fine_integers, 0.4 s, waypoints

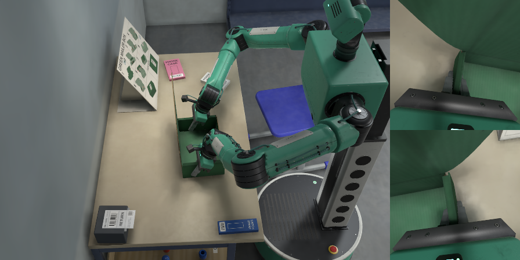R 606 -134 23, 42 2 -91, 6 -100 0, 13. L 600 129 32, 47 4 -88, 8 -100 -1, 11. Base. Camera 594 1192 1441, 0 -68 -74, -100 3 -3
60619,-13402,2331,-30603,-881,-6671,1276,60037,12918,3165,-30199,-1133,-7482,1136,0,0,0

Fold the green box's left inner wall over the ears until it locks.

60781,-13291,2211,-30556,-904,-6850,928,60135,12926,294,-30384,-1218,-7436,1062,3,-15,-6
